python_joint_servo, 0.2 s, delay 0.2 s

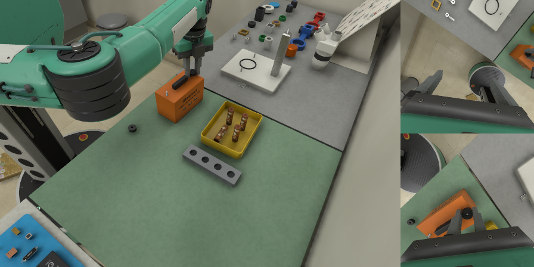R joints 94 1 -95 82 -85 86 -49, 552 126 106, -1 0 -100, 77 63 -1, 24. L joints 119 70 -93 109 108 -109 42, 479 404 304, 0 0 -100, 0 -100 0, 110. Torso joints 531. Camera 686 -494 582, -10 62 -78, 98 19 3
right.servo_j([1.645, 0.018, -1.650, 1.429, -1.480, 1.505, -0.852])
right.gripper.move(0.024)
left.servo_j([2.084, 1.227, -1.627, 1.910, 1.888, -1.910, 0.734])
left.gripper.move(0.110)
torso.move(0.531)

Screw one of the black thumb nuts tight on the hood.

right.servo_j([1.668, 0.015, -1.684, 1.431, -1.454, 1.477, 0.104])
right.gripper.move(0.021)
left.servo_j([2.082, 1.229, -1.628, 1.914, 1.886, -1.906, 0.734])
torso.move(0.533)
